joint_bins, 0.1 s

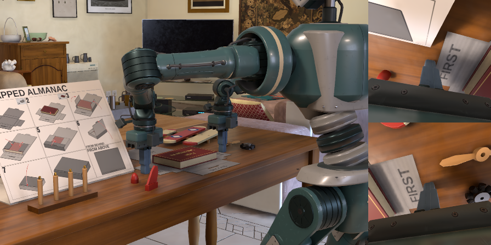R joints 83 1 -104 74 -93 75 -125, 454 59 12, 0 0 -100, 33 -94 0, 0. L joints 80 88 -104 116 79 -69 51, 328 413 12, 0 0 -100, 34 -94 0, 0. Torso joints 366. Base. Camera -1148 1112 445, 86 -48 -18, -49 -87 0

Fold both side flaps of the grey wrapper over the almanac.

128 127 128 126 128 128 128 3 128 127 128 128 128 128 129 0 128 128 128 128
